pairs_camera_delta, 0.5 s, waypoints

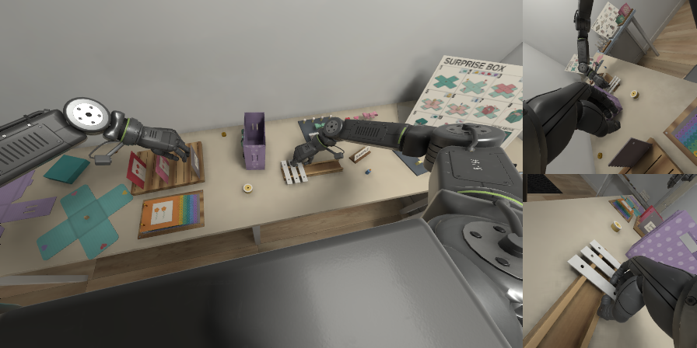R 161 -36 722, 0 50 87, -98 16 -9, 12, tips 14 22 91, 14 57 91, 5 37 63, -8 34 56, -18 33 51. L -237 -47 507, 12 38 92, -99 9 9, 11, tips 12 -28 105, 20 -51 106, 5 -51 105, -8 -34 55, -18 -33 50. Base. Head -12 60. Camera 1421, 0 -50 -87

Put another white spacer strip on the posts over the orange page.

R: position x=+0 y=+1 z=+2 rotation rx=-0.1 ry=+0.0 rz=-0.1 grip=-8 thumb thumb_x=+0 thumb_y=+5 thumb_z=+0 index index_x=+0 index_y=-7 index_z=+0 middle middle_x=+0 middle_y=+0 middle_z=+0 ring ring_x=+0 ring_y=+0 ring_z=+0 little little_x=+1 little_y=+0 little_z=+0 | L: position x=+0 y=+0 z=+0 grip=+1 thumb thumb_x=+0 thumb_y=+0 thumb_z=+0 middle middle_x=+0 middle_y=+0 middle_z=+0 little little_x=+0 little_y=+0 little_z=+0 | base forward=+0 left=+1 turn_left=+0.0 | head pan=-0.1 tilt=+0.0
